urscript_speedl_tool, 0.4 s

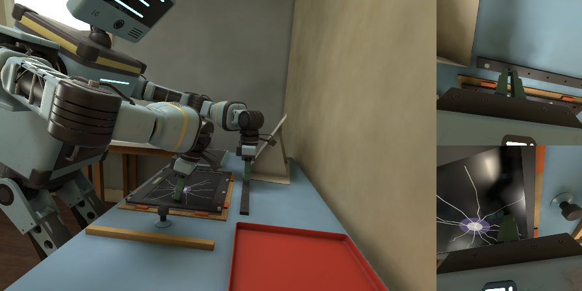R -106 287 662, -25 97 3, -13 0 -99, 0. L 121 275 837, 0 100 0, -13 0 -99, 8. Base. Camera 311, 1 19 98, 100 -5 0

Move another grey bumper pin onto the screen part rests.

speedl(in_tool([0.000, 0.000, 0.000, 0.00, 0.00, 0.00]), a=5) # right
rq_move(254) # right
speedl(in_tool([-0.006, 0.000, 0.031, 0.00, 0.00, 0.00]), a=5) # left
rq_move(255) # left
set_base([0.000, 0.000, 0.000])
